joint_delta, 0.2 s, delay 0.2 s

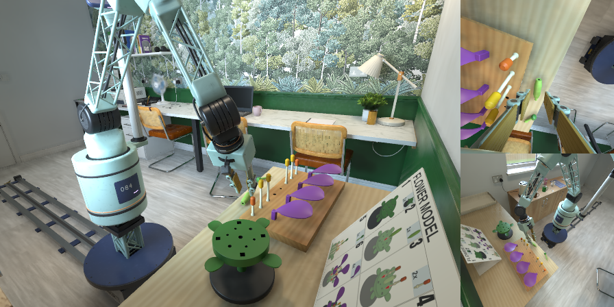R joints 5 41 107 39 46 45, 749 88 63, -7 46 -88, -99 -15 0, 40. Torso joints 31. Camera 1133 -546 493, -53 76 -37, 83 56 -4

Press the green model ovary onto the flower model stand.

R495517503512485482500
